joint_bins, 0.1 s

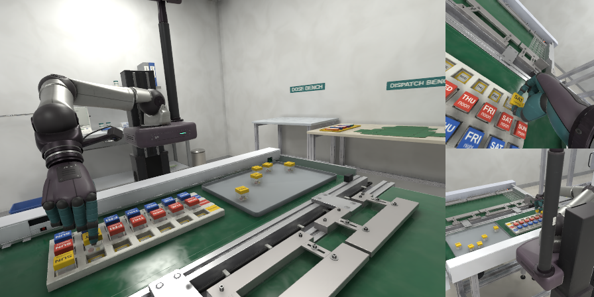R joints 74 81 72 75 -73 38 -5, 607 -337 65, 0 0 -100, 100 0 0, 13, tips 15 28 124, 16 68 125, 7 45 63, -10 42 56, -22 42 51. Torso joints 752. Base. Camera 1067 -345 286, -80 56 -21, 59 81 -8

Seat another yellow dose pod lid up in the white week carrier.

127 130 127 127 128 128 127 0 128 128 128 128 128 128 128 128 128 128 128 128 128 128 128 128 128 128 128
